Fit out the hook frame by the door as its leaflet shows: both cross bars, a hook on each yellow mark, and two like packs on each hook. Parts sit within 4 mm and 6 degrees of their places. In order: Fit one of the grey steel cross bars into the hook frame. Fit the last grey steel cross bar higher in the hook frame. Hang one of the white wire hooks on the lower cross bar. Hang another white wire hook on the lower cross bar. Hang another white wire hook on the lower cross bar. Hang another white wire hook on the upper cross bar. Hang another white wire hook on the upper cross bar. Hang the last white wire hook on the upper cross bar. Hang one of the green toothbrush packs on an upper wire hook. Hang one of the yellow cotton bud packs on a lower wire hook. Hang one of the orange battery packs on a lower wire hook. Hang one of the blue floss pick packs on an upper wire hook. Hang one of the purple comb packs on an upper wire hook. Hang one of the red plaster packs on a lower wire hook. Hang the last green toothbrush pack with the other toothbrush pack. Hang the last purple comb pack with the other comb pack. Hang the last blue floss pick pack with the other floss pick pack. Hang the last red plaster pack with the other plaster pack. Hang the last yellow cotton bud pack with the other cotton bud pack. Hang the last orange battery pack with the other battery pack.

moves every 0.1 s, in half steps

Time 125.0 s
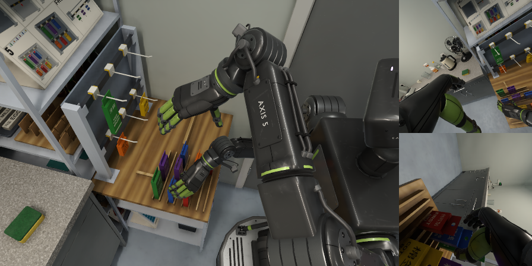C553 R491730359431570519474499404061t515509624i521585625m504585625r487586622l472587609e592725397 L501616342500600500600500497096t515512623i521394624m504394625r487393622l472396602e538591269

R500498498
R494504499
R488510500
R484516501500500498500
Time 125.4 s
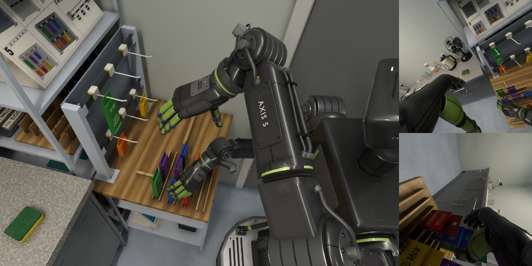C553 R489732359431570518474500404061t515509624i521585625m504585625r487586622l472587609e591725397 L501616342500600500600500497096t515512623i521394624m504394625r487393622l472396602e538591269

R479520502
R481520503
R487514502t500506500i500495500m500495500r500494500l500495500
R494506501r500490500
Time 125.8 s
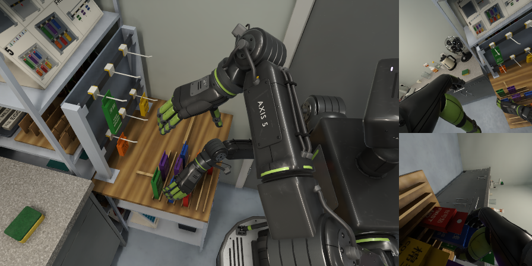C553 R485736360432571519474500404056t515511624i521582625m504582625r488583622l472584609e588724397 L501616342500600500600500497096t515512623i521394624m504394625r487393622l472396602e538591269

R500500500500500502500i500495500m500495500r500495499l500495500
Rt500504500i500495500m500495500r500495499l500496500
Rt500504500i500495500m500495500l500496500
Rt500503500i500499500m499500500r500496500l500495500
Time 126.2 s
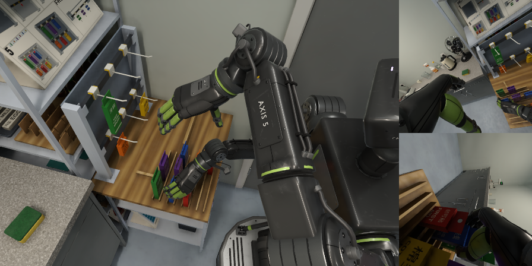C553 R485736360431570518474499404049t515514624i521578626m504578625r488576621l472579609e589724397 L501616342500600500600500497096t515512623i521394624m504394625r487393622l472396602e538591269

R500498498t501511499i500497499m500500499
Rt501518498i500494499m500498499
R502496498i500492499m500496499
R502488498t501516497i500489499m500493499r500498500l500498500
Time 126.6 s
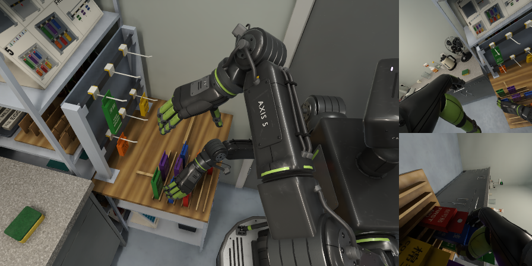C553 R485736360431570518474500404047t515517624i521579625m504580625r488574621l472576609e589724397 L501616342500600500600500497096t515512623i521394624m504394625r487393622l472396602e538591269

R502476498i500488499m500492499
R500454500
R500436500t501516497
R494420501e454492496
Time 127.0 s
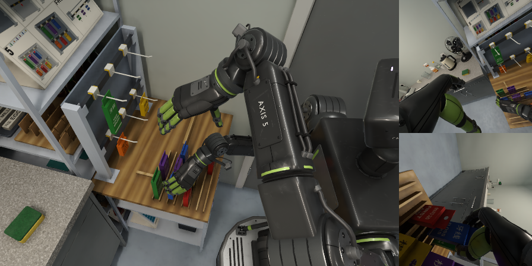C553 R484725360431570518474500404047t515517624i521578626m504578625r488572621l472574609e585724398 L501616342500600500600500497096t515512623i521394624m504394625r487393622l472396602e538591269

R489410504t500516498i499490499m500494499
R486402512t500515498i499491499
R484402522t500514498
R485408538m500495499e436470519
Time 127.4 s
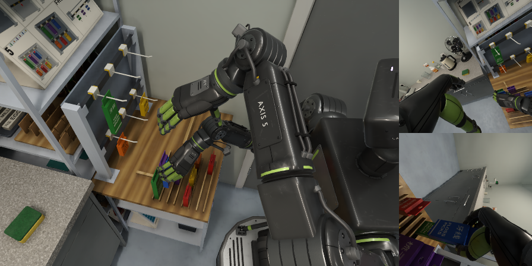C553 R481705364431570518474500403047t515517624i521578626m504578625r488572621l472574609e571719400 L501616342500600500600500497096t515512623i521394624m504394625r487393622l472396602e538591269

R492422557t501513498i500492499e450470528
R497432577t501512498e466468543
R501440585e479468551
R502444592t500511498e486466554
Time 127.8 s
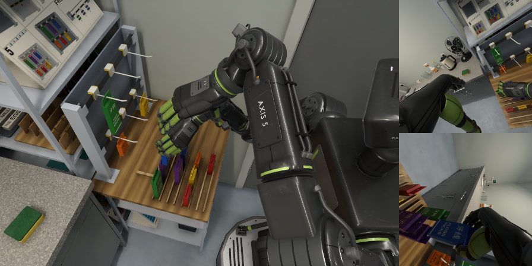C553 R480693378431570518474500403047t515516624i521578626m504578625r488572621l472574609e563713408 L501616342500600500600500497096t515512623i521394624m504394625r487393622l472396602e538591268

R502448596t500512498e489466553
R502454596e493466550
R501458600t500514498m501495499e498466548
R501462600e500466545
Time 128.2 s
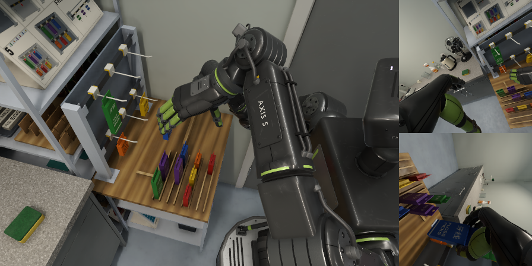C553 R480682402431570518474499403047t515516624i521578626m504578625r488572621l472574609e562705419 L501616342500600500600500497096t515512623i521394624m504394625r487393622l472396602e538591268

R501464600e499466542
R499464601e497462542
R497464601e495458542
R493462600e491452539
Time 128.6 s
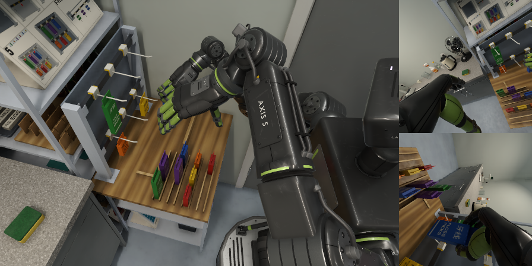C553 R480676422431570518474499403047t515516624i521578626m504578625r488572621l472574609e562697429 L501616342500600500600500497096t515512623i521394624m504394625r487393622l472396602e538591268

R487462599
R483464597
R480464592
R475470575
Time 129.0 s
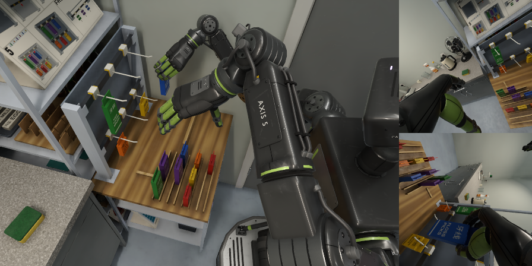C553 R476669443431570518474499403047t515516624i521578626m504578625r488572621l472574609e559685436 L501616342500600500600500497096t515512623i521394624m504394625r487393622l472396602e538591268

R470478554
R474488530
R481492513
R491494503t502513498m500495499
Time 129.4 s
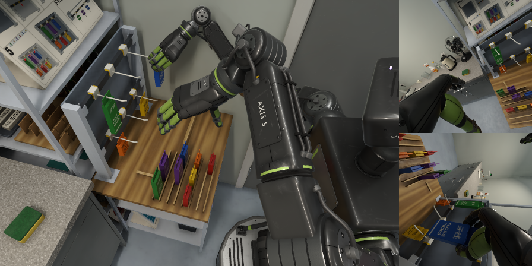C553 R470666452431570518474500403047t515516624i521578626m504578625r488572621l472574609e555677438 L500616342500600500600500497096t515512623i521394624m504394625r487393622l472396602e538591268

R498496498
hold
hold
R496496497500496500500
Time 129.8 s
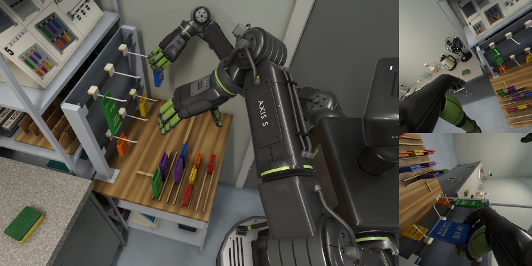C553 R470666452431570518474500403047t516516624i521578626m504578625r488572621l472574609e554677438 L501616342500600500600500497096t515512623i521394624m504394625r487393622l472396602e538591268

R490496498500492498500
R482496501
R477498502
R475502504
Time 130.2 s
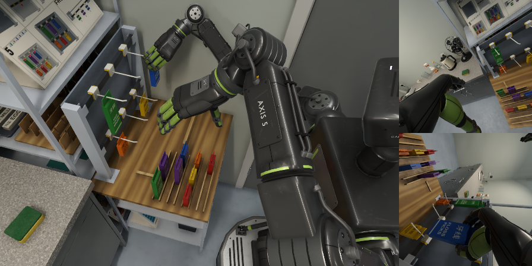C553 R465666453431571516478500403047t516516624i521578626m504578625r488572621l472574609e551673437 L500616342500600500600500497096t515512623i521394624m504394625r487393622l472396602e538591268

R473506505
R468504507
R464500508
R460496507
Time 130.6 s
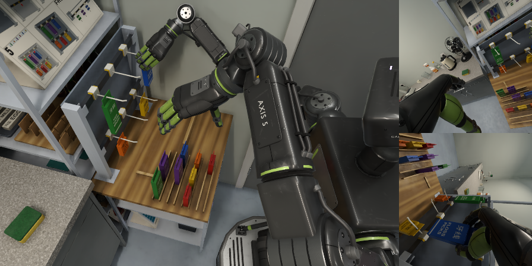C553 R458668455431571516478500403047t516516624i521578626m504578625r488572621l472574609e546668435 L501616342500600500600500497096t515512623i521394624m504394625r487393622l472396602e538591268

R460494507
R466494506
R475496506
R484498501t500513498
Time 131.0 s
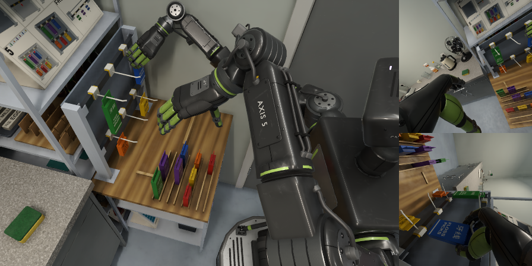C553 R449667457431571516478500403047t516516624i521578626m504578625r488572621l472574609e541658433 L500616342500600500600500497096t515512623i521394624m504394625r487393622l472396602e538591268

R492498501
R498498500
hold
hold
hold
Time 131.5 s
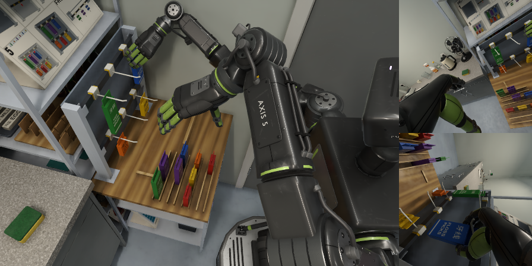C553 R448668457431571516477500403047t515516624i521578626m504578625r488572621l472574609e540656432 L501616342500600500600500497096t515512623i521394624m504394625r487393622l472396602e538591268

hold
hold
R505496495
hold
hold
R505496497
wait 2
R505498497
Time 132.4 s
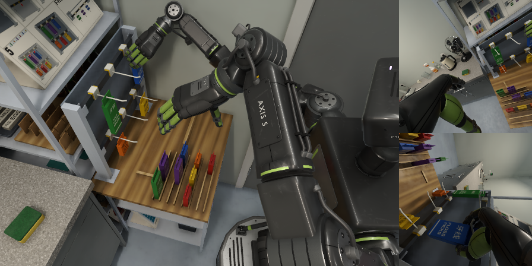C553 R448668457431571516477500403047t515516624i521578626m504578625r488572621l472574609e540656432 L501616342500600500600500497096t515512623i521394624m504394625r487393622l472396602e538591268

R504498499t500510499i500494499m500496499
Rt500503500i500498500m500499500
R502496498500500498500t500499500i500501500m500501500r500501500l500501500
R505496497t500497500i500503500m500503500r500504500l500504500
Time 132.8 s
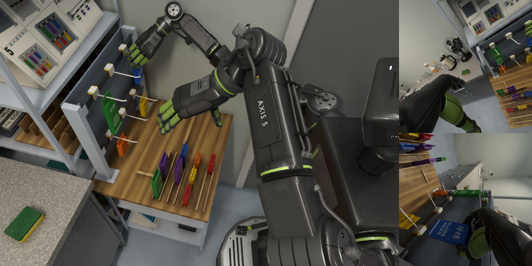C553 R448668457431571516477500403048t515515624i521578626m504579626r488572621l472574609e540655432 L501616342500600500600500497096t515512623i521394624m504394625r487393622l472396602e538591268

R505496495500500502500t500495500i500505500m500505500r500506500l500506500
R511492494t500492500i500508500m500507500r500512500l501510500
R517486493t500495500i500504500m500504500l500509500
R528478489t500498500l501506500
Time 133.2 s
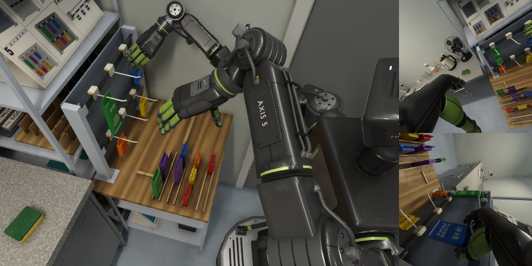C553 R449667457431571516478500403061t515509624i521585626m504585626r487581621l472583609e541658433 L501616342500600500600500497096t515512623i521394624m504394625r487393622l472396602e538591268

R542480481l500503500
R553496465l500501500
R560514447500502500500
R563530432
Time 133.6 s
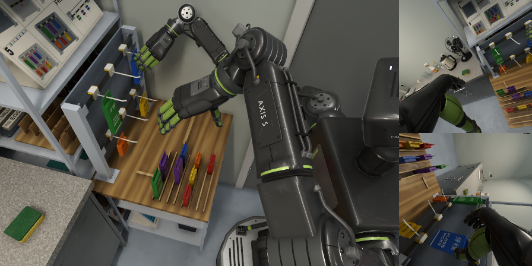C553 R460666450431570517476500403062t515508624i521585626m504585626r487585621l472588609e548672435 L501616342500600500600500497096t515512623i521394624m504394625r487393622l472396602e538591268

R562542422
R561548417e548590482
R559550419498500500500
R555550418
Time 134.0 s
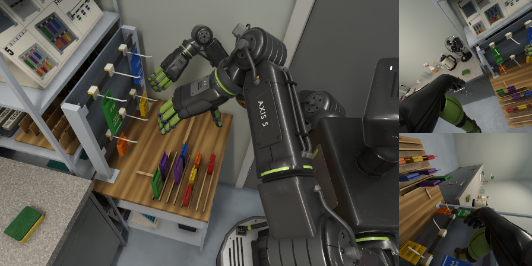C553 R473676434431570517476500403062t515508624i521585626m504585626r487585621l472588609e559691432 L501616342500600500600500497096t515512623i521394624m504394625r487393622l472396602e538591268

R554552414
R549550415
R549552415500502500500e546562459
R545556415e547560453
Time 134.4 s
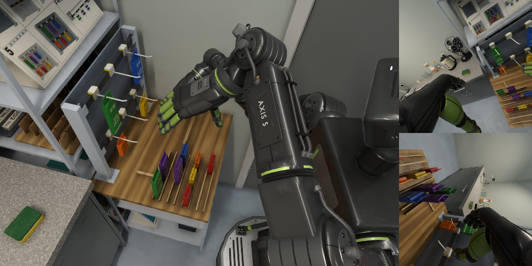C553 R484687416431570518475500403062t515508624i521585626m504585626r487585621l472588609e570705425 L501616342500600500600500497096t515512623i521394624m504394625r487393622l472396602e538591268

R541558416e549554454
R539560417e551548452
R537564417e556546447
R534564419500502500500e558542445
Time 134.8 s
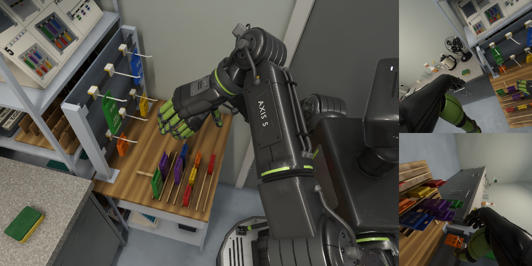C553 R491699401431570518474500403062t515508624i521585626m504585626r487585621l472588609e581716414 L501616342500600500600500497096t515512623i521394624m504394625r487393622l472396602e538591268

R535566417e561538444
R534564421e561532444
R529562428e558524445
R516558444e544516455
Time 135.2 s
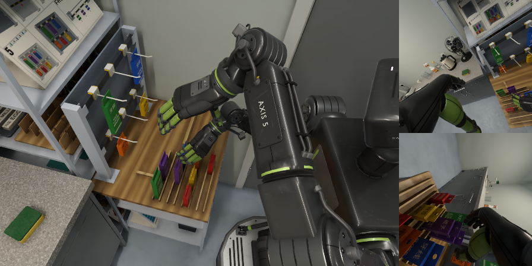C553 R498713384431570519473500404062t515508624i521585626m504585626r487585621l472588609e594723402 L501616342500600500600500497096t515512623i521394624m504394625r487393622l472396602e538591268

R500548464e526510468
R491532484
R489520496
hold
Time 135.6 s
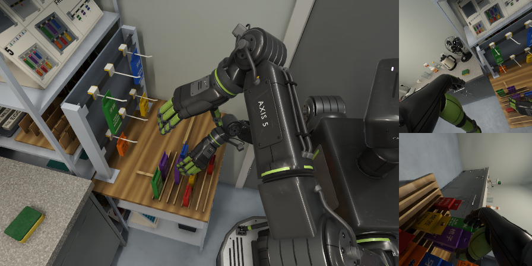C553 R497723378431570519473500404062t515508624i521585626m504585626r487585621l472588609e597725398 L501616342500600500600500497096t515512623i521394624m504394625r487393622l472396602e538591269

hold
R502496498
hold
hold
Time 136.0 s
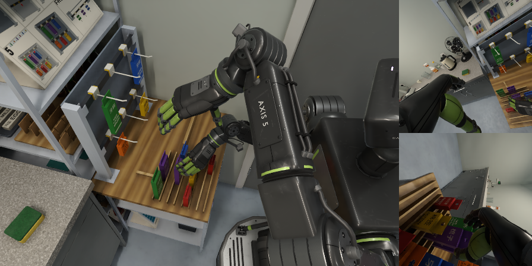C553 R496724378431570519473500404062t515508624i521585626m504585626r487585621l472588609e597725398 L501616342500600500600500497096t515512623i521394624m504394625r487393622l472396602e538591269

hold
R500498500
hold
R500498500
hold
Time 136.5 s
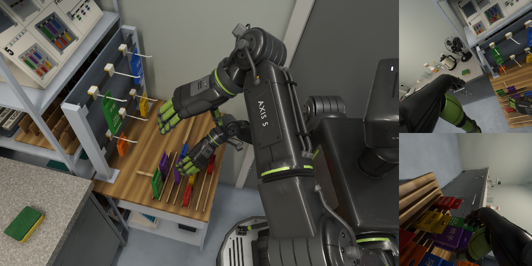C553 R496724378431570519473500404062t515508624i521585626m504585626r487585621l472588609e597725398 L501616342500600500600500497096t515512623i521394624m504394625r487393622l472396602e538591269

hold
hold
R496504499
R487512502
R481518503
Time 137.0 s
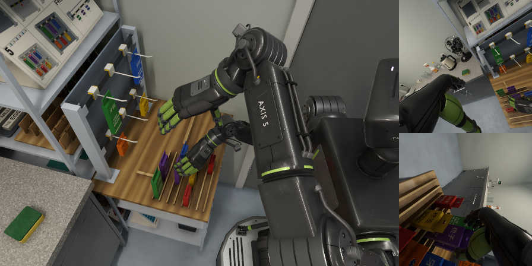C553 R494726379431570519473500404062t515508624i521585626m504585626r487585621l472588609e596725398 L501616342500600500600500497096t515512623i521394624m504394625r487393622l472396602e538591269

R479520504500500498500
R481518503
R486512502t500505500i500495500m500495500r500495500l500495500
R494506501500500502500i500490500l500490500
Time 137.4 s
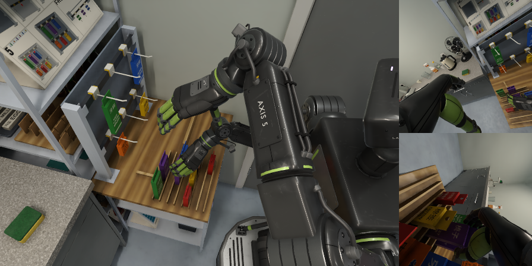C553 R490729380432571519473500404060t515509624i521584626m504585626r488584621l472586610e594724398 L500616342500600500600500497096t515512623i521394624m504394625r487393622l472396602e538591269

Rt500505500i500495500m500495500r500495500l500496500
Rt500504500i500495500m500495500r500495500l500497500
Rt500499500i500499500m500495500r500495500l500498500
Rt500505499i500495499m500499499r500494500l500495500
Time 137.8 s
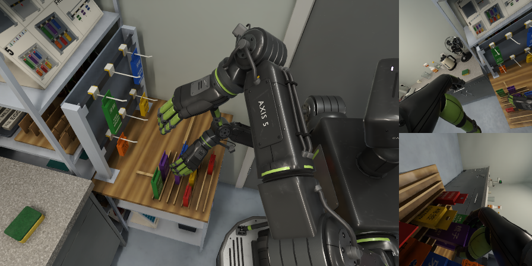C553 R490730380432571519473500404050t515513624i521578626m504578626r488577621l472579610e594724398 L501616342500600500600500497096t515512623i521394624m504394625r487393622l472396602e538591269

Rt501512499i500493499m500499499
Rt501519497i500491498m500499499
R502496498t501517498m500497500
R502486498t501517497i499488498m500494499r500497500l500497500
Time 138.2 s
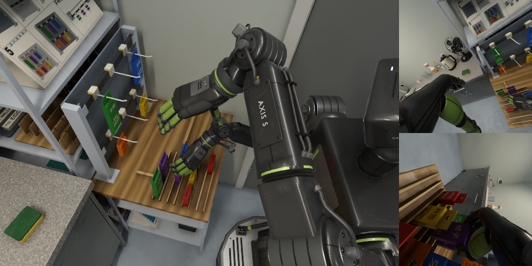C553 R490729380432571519473500404047t515516624i521578625m504579625r488573621l472576610e594724398 L501616342500600500600500497096t515512623i521394624m504394625r487393622l472396602e538591269

R502474498t501516498
R500452500e477498502
R498432502e462494508
R495416507e446488519
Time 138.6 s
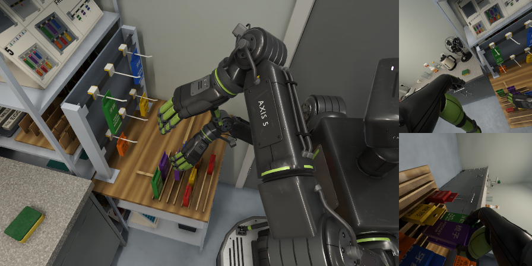C553 R490718381432570519473500404047t515516624i521577625m504578625r488571621l472573610e589724400 L501616342500600500600500497096t515512623i521394624m504394625r487393622l472396602e538591268

R489408516e432482527
R483400526t501514498i500489499m500496499e421472533
R480396531i500490499e415462536
R477396537t501513498e414454538
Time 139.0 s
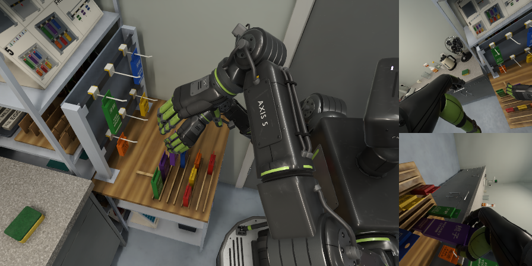C553 R486698387432570519474500404047t515516624i521577626m504578625r488571621l472573610e573718406 L501616342500600500600500497096t515512623i521394624m504394625r487393622l472396602e538591268

R476400543e418448539
R472410554500500502500t501512499e430444541
R470422568i500491499e444444541
R466432579m500497500e452442540
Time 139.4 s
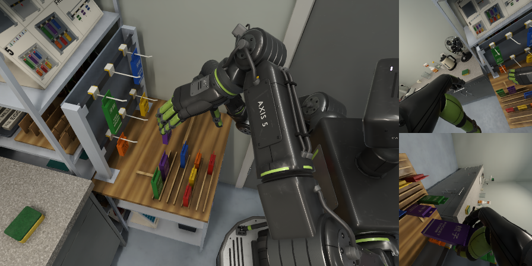C553 R479680400431570518474500403047t515515625i521577626m504577625r488571621l472573610e558706415 L501616342500600500600500497096t515512623i521394624m504394625r487393622l472396602e538591268

R463440583e459440539
R459444584e463438536
R455450582t501511499i499492499e466438533
R452462567t501510499e470444523
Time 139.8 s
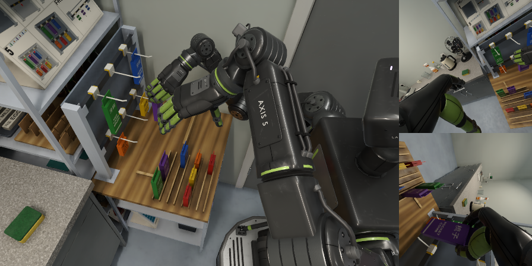C553 R470669418431570518474499403047t515515625i521577626m504578625r488571621l472573610e550693423 L501616342500600500600500497096t515512623i521394624m504394625r487393622l472396602e538591268

R451474550t501509499e471452513
R463484528i500493499
R476492510
R490496500
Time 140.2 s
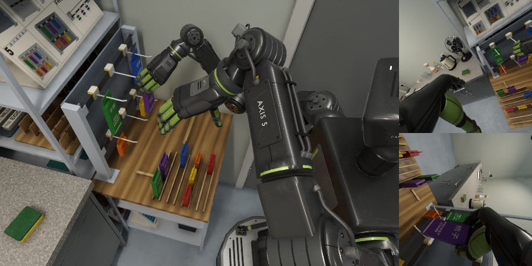C553 R462667424431570518474499403047t515515625i521577626m504578625r488571621l472573610e546686425 L500616342500600500600500497096t515512623i521394624m504394625r487393622l472396602e538591268

hold
hold
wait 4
R503496496
hold
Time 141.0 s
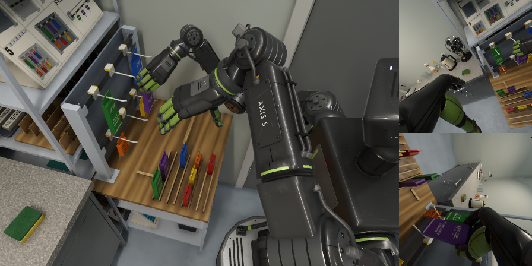C553 R462667424431570518474499404047t515515625i521577626m504578625r488571621l472573610e545686425 L501616342500600500600500497096t515512623i521394624m504394625r487393622l472396602e538591268

hold
R496496497502500498500
R490494498504502499500
R484494501
R479498504
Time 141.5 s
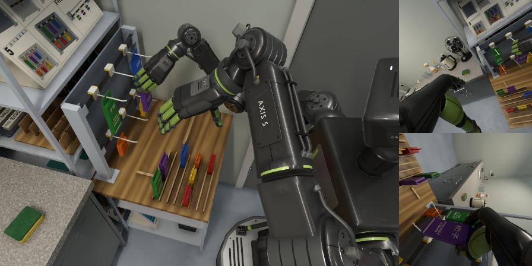C553 R460666424432570520473501404047t515515625i521577626m504578625r488571621l472573610e544684424 L501616342500600500600500497096t515512623i521394624m504394625r487393622l472396602e538591268

R475502506
R473506505
R468504507
R464500508
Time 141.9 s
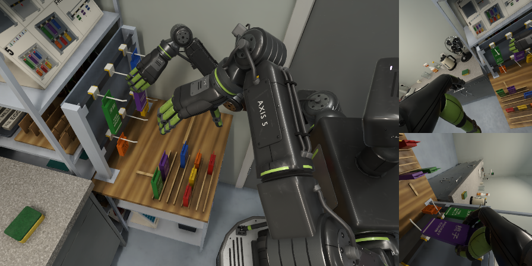C553 R453668426432570520473501404047t515515625i521577626m504578625r488571621l472573610e541681424 L501616342500600500600500497096t515512623i521394624m504394625r487393622l472396602e538591268

R460496507
R460494507t500510498i500492499
R466494508
R472496507
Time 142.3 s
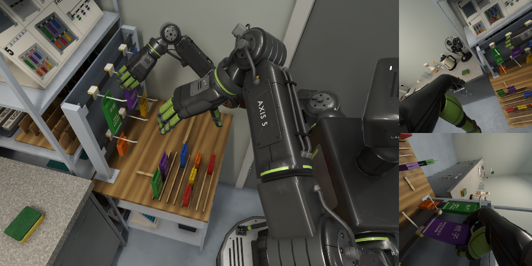C553 R444667428432570520473501404047t515515624i521577626m504578625r488571621l472573610e537674422 L500616342500600500600500497096t515512623i521394624m504394625r487393622l472396602e538591268

R481498503t500512499i499492499
R490500500t501513499i499491499
hold
hold
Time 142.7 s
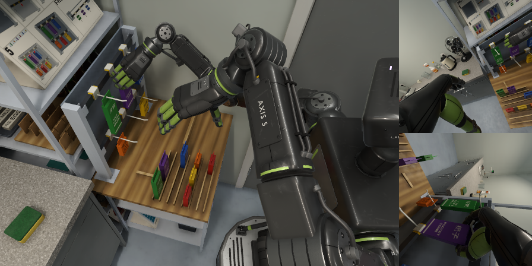C553 R441668429432570520473501404047t515515624i521577626m504578626r488571621l472573610e535672421 L501616342500600500600500497096t515512623i521394624m504394625r487393622l472396602e538591268

R503496496t501512498
hold
Rt501510499i500492499
R502498498
R500500500t500507499i500494499m500498499
R502500498500500498500t500503500i500498500m500499500
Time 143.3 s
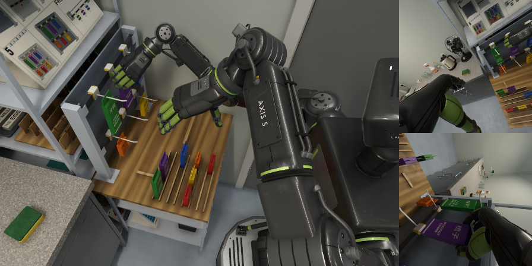C553 R440668430432570520473501404047t515515624i521577626m504578625r488571621l472573610e535672421 L501616342500600500600500497096t515512623i521394624m504394625r487393622l472396602e538591268

Rt500499500i500501500m500501500r500501500l500501500
Rt500497500i500504500m500504500r500504500l500504500
R505494497500500502500t500496500i500505500m500506500r500506500l500506500
R509490495t500493500i500509500m500507500r500513500l501511500
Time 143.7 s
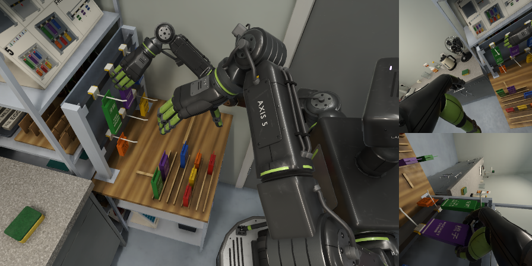C553 R441668429432570520473501404054t515512624i521580626m504581625r488574621l472577610e535671421 L501616342500600500600500497096t515512623i521394624m504394625r487393622l472396602e538591268

R515486495t500496500i500505500m500504500r500511500l500510500
R530480491
R547478486t500501500l500503499
R567492479502502502500
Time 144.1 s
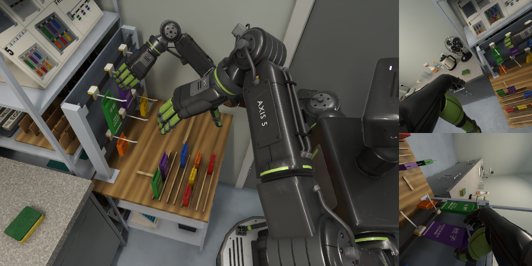C553 R446665428432570520473501404062t515508624i521585626m504585625r488585621l472587610e537674423 L501616342500600500600500497096t515512623i521394624m504394625r487393622l472396602e538591268

R580512473504504503500e541568507
R585536466504504503500
R584550460504502503500
R586558458504502503500
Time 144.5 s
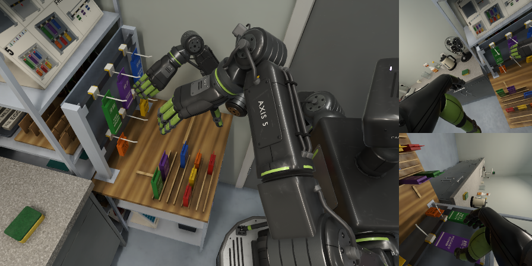C553 R464671421430568524470503405062t515509624i521585626m504585625r488585621l472587609e549691424 L501616342500600500600500497096t515512623i521394624m504394625r487393622l472396602e538591268

R586560458504502503500e575580487
R584560458504502503500e577576479
R584560460502502502500e583570476
R584562460501500504500e590566471
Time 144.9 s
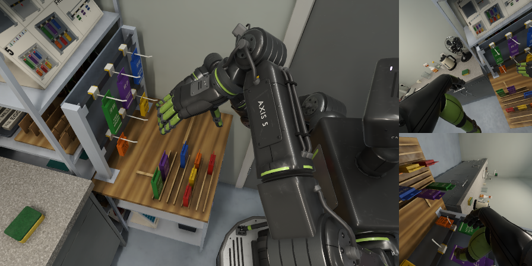C553 R482684413429565527468505405062t515509624i521585626m504585625r488585621l472587609e566707420 L501616342500600500600500497096t515512623i521394624m504394625r487393622l472396602e538591268

R586562462e598560464
R586562462502500502500e603554457
R586562462501500504500e610546450
R581564463499498504500e618540441
